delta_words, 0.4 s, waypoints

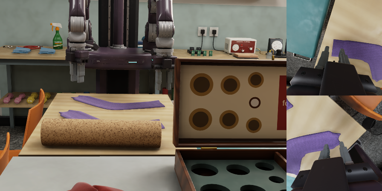R -267 325 1465, -1 100 -1, -77 0 64, 32. L 92 329 1388, 2 100 -6, -97 0 -26, 32. Base. Camera 1211, 1 26 97, 100 -3 0

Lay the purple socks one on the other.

R right 2 down 18 near 143 tipnear 3 cw 3 tipleft 2 L left 20 down 17 near 161 tipnear 11 cw 4 tipright 3
